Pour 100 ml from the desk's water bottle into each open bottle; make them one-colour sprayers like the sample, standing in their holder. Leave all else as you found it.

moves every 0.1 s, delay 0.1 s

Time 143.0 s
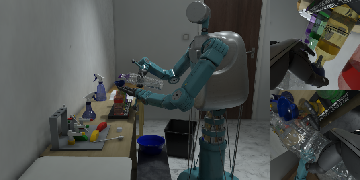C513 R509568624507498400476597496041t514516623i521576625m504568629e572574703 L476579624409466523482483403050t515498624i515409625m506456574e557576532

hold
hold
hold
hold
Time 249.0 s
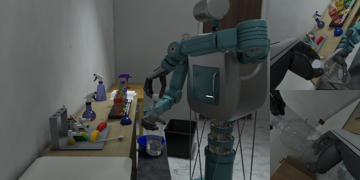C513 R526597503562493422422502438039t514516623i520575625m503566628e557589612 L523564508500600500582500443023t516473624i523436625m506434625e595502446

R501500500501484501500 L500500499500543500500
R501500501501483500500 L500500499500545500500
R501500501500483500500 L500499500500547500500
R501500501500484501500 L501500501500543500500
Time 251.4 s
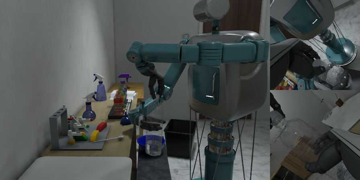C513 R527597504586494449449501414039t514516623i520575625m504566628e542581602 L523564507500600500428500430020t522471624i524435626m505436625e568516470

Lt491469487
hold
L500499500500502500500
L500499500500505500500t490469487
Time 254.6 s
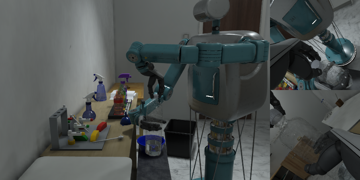C513 R527597504586494449449501414048t513510623i520577625m504570629e542581602 L523564508500600500427500431020t510471624i525439625m508432626e567517470

Rt501495500i500509500m500508497
Rt502488501i501516500m500515496 Lt502471489m498518493
Rt503481501i501522500m500525496 Lt505471489i497511496
Rt502487501i502519499m500518499 Lt511472490i497509497m497520492
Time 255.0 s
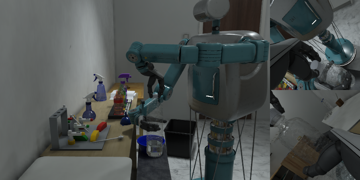C513 R527597504586494450450501414076t514499624i520595625m504585625e542581602 L523564508500600500427500432018t502470622i525443624m508431626e567517470

Rt501497500i502512498m500509500 Lt513472490
Rt500505500m500501501 Lt514471490m498521491
Rt500507501i500494502m500497500
Rt500515502i499484504m500493500
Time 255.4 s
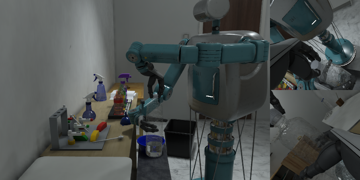C513 R527597504586494450450501413087t515497625i522605624m504594625e542581601 L523564508500600500427500432020t508471623i525440625m506432626e567517470

Rt500523501i499477503m500491499 Lt509470488i497512495
Rt501523501m500491500
Rt501520499i499485500m500492499 Lt509469488m500519492
Rt501510500i499492500m500496500
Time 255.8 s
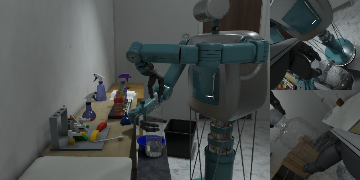C513 R527597504586494450450501413059t515511626i521588626m504583625e542581601 L523564508500600500427500432020t510471624i525440625m506432626e567517470

Rt500502500i499497500m500501500
Rt500496500i500501500
Rt500494499i500504500m500504500 Lt510469488
Rt500500499i500498500m500498500
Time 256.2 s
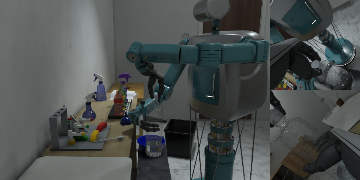C513 R527597504586494450450501413064t515508625i521589626m504584625e542581601 L523564508500600500427500432020t512472624i524440625m508432626e567517470

Rt500500499i500497500 Lt509472490i497511496m498518492
R500500500501500501500t500499500i500498500m500499501 Lt506478493i497508497m498514494
R499500501503500504500t500495500i500504500m500506501
R498501502505500509500t500492500i500508500m500512501 Lt505474491i498510497m498515494
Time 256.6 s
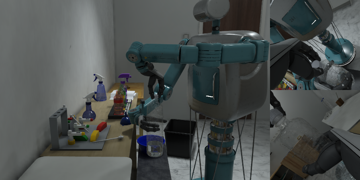C513 R527597504587497450450502413066t515505625i521588626m504584626e541581602 L523564508500600500427500432021t515472624i524439625m507433626e567517470

R498502502508500514500t500492500i500508500m500512500 Lt505471489i498513496m499517493
R498502502511500518500 Lt502477493i498511497m500512495
R497501503512500520500e483492521 Lt500478493i497511496m500512495
R497501503512500520500
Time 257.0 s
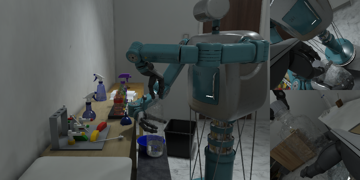C513 R526599505584525451450501414084t515497625i521596626m504596626e537579609 L523564508500600500427500432021t519472624i524438626m506435625e567517470

R498502502511500518500 Li498511496
R498501502508500514500
R499501501506500510500i500501500
R499501501503500506500t500504500m500495500 Lt499477492
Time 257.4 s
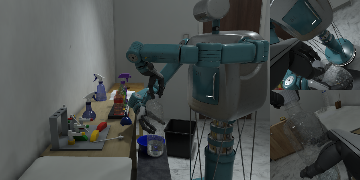C513 R525600506576548456449501414084t515497625i521597626m504596626e531575614 L523564508500600500427500432021t518472624i524438625m506435625e567517470

hold
Rt500504500i500501500
Rt500503500m500495500
Rt500504500m500495500
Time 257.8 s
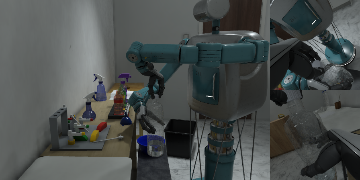C513 R525601506575550456449500414078t515502625i521598626m504590626e531575614 L523564508500600500427500432021t517472624i524438625m506435625e567517470

Ri500501500m500495500 Lt499477492
Rt500503500i500498500m500499499
Rt500512500i500491501m500496499
Rt500521499i500485502m500493499
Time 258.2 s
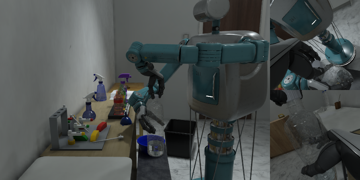C513 R525601506575550456449500414072t515505625i521596626m504589625e531575614 L523564508500600500427500432021t517472624i524438625m506434625e567517470

Rt501524498i500484501m500490499 Lt498477493
Rt501523498i500487500m500489499
Rm500489499
Lt499475491
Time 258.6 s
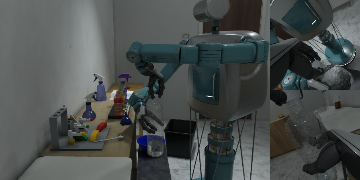C513 R525601506575550456449500414061t516510625i521585626m504587625e531575614 L523564508500600500427500432021t516473625i524438625m506434625e567517470

Lt500472490i498512496m500514494
Lt500469488i498513495m500516493
Lt500477492i498510496m500512495
Lt500493498i499503499m500504499
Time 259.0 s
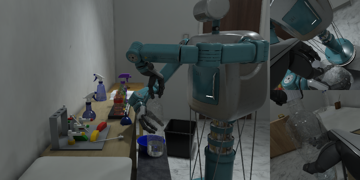C513 R525601506575550456449500414060t516511625i521585626m504587625e531575614 L523564508500600500427500432021t516472624i524439625m506434625e567517470

Lt500501500i500499500m500499500
Lt500501500i500498500m500498500
Lt500501500i500498500m500498500
Lt500502500i500498500m500498500
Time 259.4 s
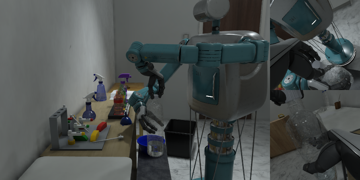C513 R525601506575550456449500414060t515511625i521585626m504587625e531575614 L523564508500600500427500432026t516475625i524436625m506432626e567517470

Lt499505500i500492500m500494500
Lt499510500i500487500m500489500
Lt499510500i500487500
hold
